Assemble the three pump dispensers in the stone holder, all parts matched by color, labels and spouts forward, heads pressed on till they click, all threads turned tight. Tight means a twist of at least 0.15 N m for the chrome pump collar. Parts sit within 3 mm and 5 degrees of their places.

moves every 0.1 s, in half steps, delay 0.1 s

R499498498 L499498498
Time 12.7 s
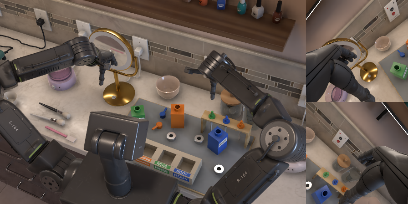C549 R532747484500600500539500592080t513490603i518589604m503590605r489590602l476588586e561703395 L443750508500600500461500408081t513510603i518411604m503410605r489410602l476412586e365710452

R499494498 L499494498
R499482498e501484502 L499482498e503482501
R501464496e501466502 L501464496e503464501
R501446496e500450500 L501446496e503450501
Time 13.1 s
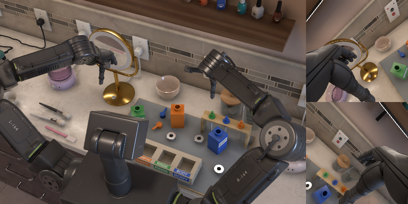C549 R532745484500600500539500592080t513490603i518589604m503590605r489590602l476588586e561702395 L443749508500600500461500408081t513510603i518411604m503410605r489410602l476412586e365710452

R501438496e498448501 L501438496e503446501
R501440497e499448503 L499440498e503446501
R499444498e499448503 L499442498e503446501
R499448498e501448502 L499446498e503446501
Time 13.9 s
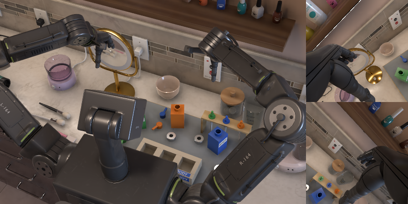C549 R532726483500600500539500592080t513490603i518589604m503590605r489590602l476588586e560684395 L443730507500600500461500408081t513510603i518411604m503410605r489410602l476412586e365691452

hold
hold
hold
hold
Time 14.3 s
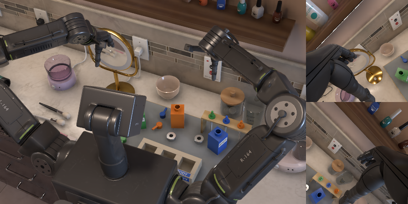C549 R532725484500600500539500592080t513490603i518589604m503590605r489590602l476588586e561681395 L443729508500600500461500408081t513510603i518411604m503410605r489410602l476412586e365689452

hold
L497498497
L492498500500498500500
L480498502502496499500e491502490
L466496505504492499500e484504482
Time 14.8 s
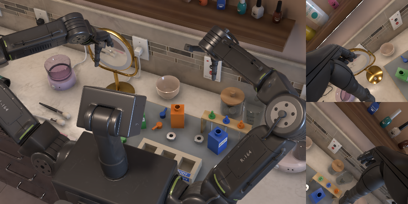C549 R532725483500600500539500592080t513490603i518589604m503590605r489590602l476588586e561681395 L442729508500600500461500408081t513510603i518411604m503410605r489410602l476412586e365689452

L450496507503490497500e475508472
L437498507503488497500e467514468
L425500507503486495500e461522464
L418506507503486495500e456528459
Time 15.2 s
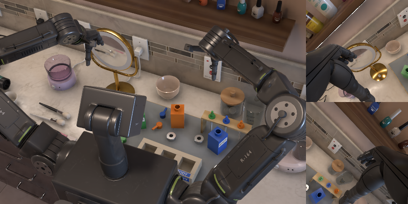C549 R532725483500600500539500592080t513490603i518589604m503590605r489590602l476588586e561681395 L433729509502600502467502406081t513510603i518411604m503410605r489410602l476412586e360691448

L413514504501486491500e453538456
L416522501499486490500e451548459
L422530497498488488500e451560463
L433540494496492487500e455566470
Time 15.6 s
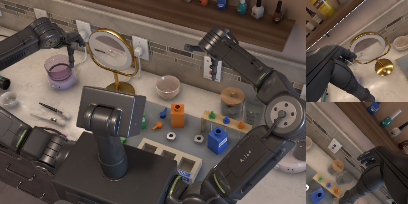C549 R532725483500600500539500592080t513490603i518589604m503590605r489590602l476588586e561681395 L418731511508600502476504403081t513510603i518411604m503410605r489410602l476412586e351698440

L449550491495498485500e457578478
L471558488495504485500e465582488
L494562487493510485500e473584502
L517562486493516485500e482586516
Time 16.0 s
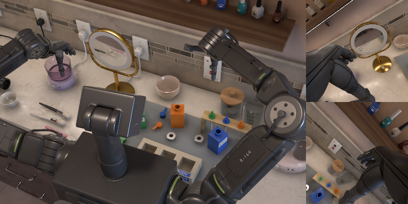C549 R532725483500600500539500592080t513490603i518589604m503590605r489590602l476588586e561681395 L410741510518598500477504403081t513510603i518411604m503410605r489410602l476412586e343711435

L539560485494522487500e491584530
L560554483497528490500e498578540
L573548479498532494500e508566552
L583540476501536497500e516550558
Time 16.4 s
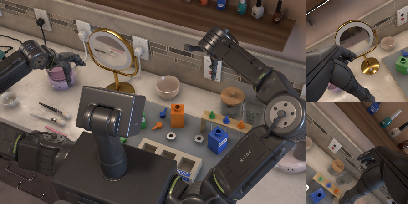C549 R532725484500600500539500592080t513490603i518589604m503590605r489590602l476588586e561681395 L417751507525596494464503407081t513510603i518411604m503410605r489410602l476412586e341726439

L586532473503538503500e523534560
L585524471506538506500e527522561
L579520471509536510500e531514559
Re501498502 L571514471510534512500e531496553
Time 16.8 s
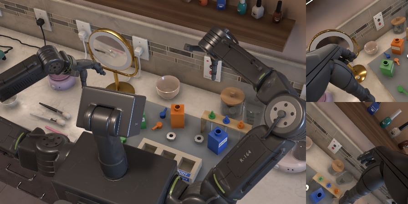C549 R532725484500600500539500592080t513490603i518589604m503590605r489590602l476588586e561681395 L432757503522597490443504418081t513510603i518411604m503410605r489410602l476412586e345733449

Re501502502 L560512471511532513500e529482545
L550508474511530515500e527472538
L538508475512526517500e525468532
L528506481511520515500e523472526
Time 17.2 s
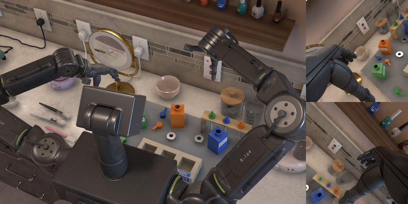C549 R532725484500600500539500592080t513490603i518589604m503590605r489590602l476588586e561681395 L442760499512599493428504431081t513510603i518411604m503410605r489410602l476412586e350731458

L520504483509518514500e519470519
L515504487508514512500e516476516
L508502491507510510500e512482511
L505500494504506507500e509486508
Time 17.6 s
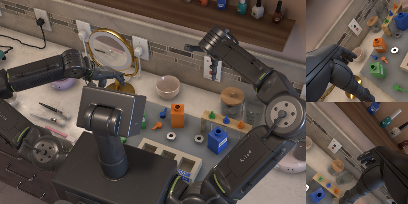C549 R532725483500600500539500592080t513490603i518589604m503590605r489590602l476588586e561681395 L445761497503600498421501438081t513510603i518411604m503410605r489410602l476412586e353726461

L503500495
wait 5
L501498496
hold
L501496496
hold
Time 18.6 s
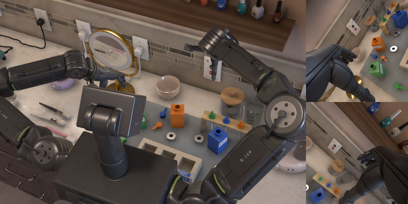C549 R532725483500600500539500592080t513490603i518589604m503590605r489590602l476588586e561681395 L445761496500600499420500440081t513510603i518411604m503410605r489410602l476412586e354725462

hold
hold
R506514486500494500500
R512530471500488500500
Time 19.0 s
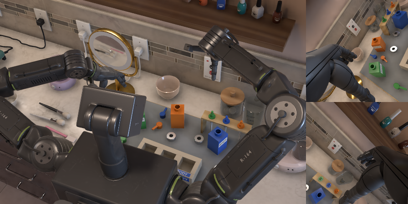C549 R532725483500600500539500592080t513490603i518589604m503590605r489590602l476588586e561681395 L445761496500600499420500440081t513510603i518411604m503410605r489410602l476412586e354725462

R521550454500478500500
R527564439500472500500 L501498496503500501500
R532576429501466502500e575576439
R536584422501464502500e575592432
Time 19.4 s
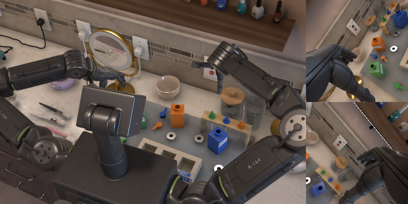C549 R536734476500600500527500596080t513490603i518589604m503590605r489590602l476588586e568687389 L445761496500600500420500440081t513510603i518411604m503410605r489410602l476412586e354725462

R537588419500462500500 L501500497
R535588420500462500500 L501500497
R531582425500466500500
R528574435498470501500e533596431
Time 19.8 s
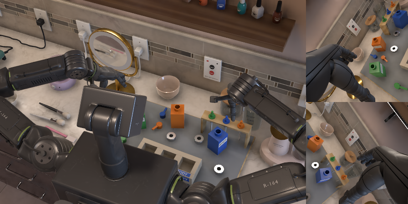C549 R542750462500600501504499600080t513490603i518589604m503590605r489590602l476588586e581704375 L445761496500600500420500440081t513510603i518411604m503410605r489410602l476412586e354725462

R521558447498476501500
R515542462498482501500
R508522479500490500500
R503510489
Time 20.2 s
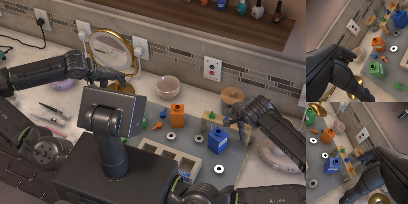C549 R546760453499600500489500599080t513490603i518589604m503590605r489590602l476588586e585718364 L445761496500600500420500440081t513510603i518411604m503410605r489410602l476412586e354725462

R501502496499498498500
hold
hold
B499501499
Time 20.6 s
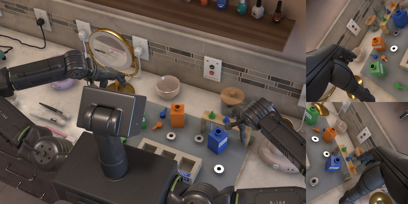C549 R547761453500600500488500599080t513490603i518589604m503590605r489590602l476588586e585720363 L445761496500600500420500440081t513510603i518411604m503410605r489410602l476412586e354725462

B492505494
B479512485
B469518477
B468519476
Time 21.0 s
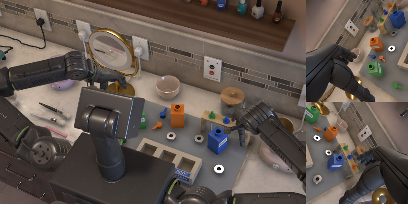C549 R545762447500600500491500600080t513490603i518589604m503590605r489590602l476588586e581720357 L445761493499600500418499442081t513510603i518411604m503410605r489410602l476412586e352725461

R489494493 B477514483
B490506493
hold
hold
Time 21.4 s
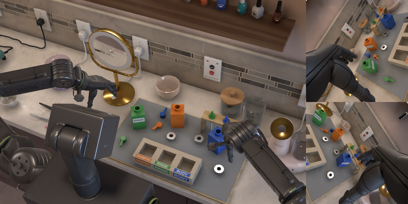C549 R536760435501600501495499600080t513490603i518589604m503590605r489590602l476588586e570720345 L438760486501600501416501446081t513510603i518411604m503410605r489410602l476412586e347724460

hold
hold
hold
hold
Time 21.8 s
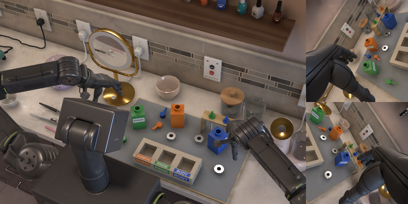C549 R539761437500600500495500600080t513490603i518589604m503590605r489590602l476588586e571720345 L441761487500600500416500446081t513510603i518411604m503410605r489410602l476412586e348725460

hold
hold
hold
hold
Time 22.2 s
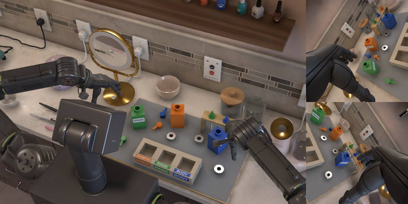C549 R539761437500600500495500600080t513490603i518589604m503590605r489590602l476588586e571720345 L441761488500600500416500446081t513510603i518411604m503410605r489410602l476412586e348724460

hold
hold
Lr500503501
Li501500500m501500500r500520500l501510505
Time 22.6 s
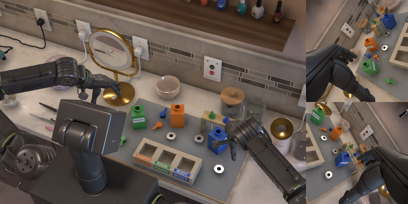C549 R539761437500600500495500600080t513490603i518589604m503590605r489590602l476588586e571720345 L441761487500600500416500446081t513510603i518411604m503410605r489410602l476412586e348725460

Li502500500r501549484l504536503
Lm502500500r502551462l506553484
Lr502533458l505542462
Ll502519463
